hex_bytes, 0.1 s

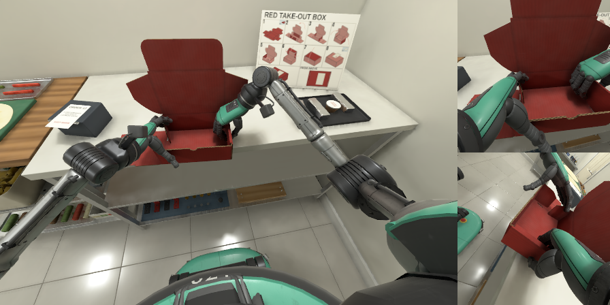R 11 405 378, 6 100 1, -99 6 -11, 5, tips 17 41 120, 21 59 123, 4 61 122, -13 67 122, -27 68 109. L -159 373 321, 54 78 31, 30 17 -94, 96, tips 15 33 109, 21 -126 110, 5 -127 111, -15 -129 106, -30 -122 87. Base. Head -11 46. Camera 429, 2 79 61, 100 -2 0

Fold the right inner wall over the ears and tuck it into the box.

8077F58067CC8057E9FFF8057F68107FB7EF7FD8007F48058007EF8008008008008008008008008008000008008008008008008008008008007FF80D800800800800800800800800800
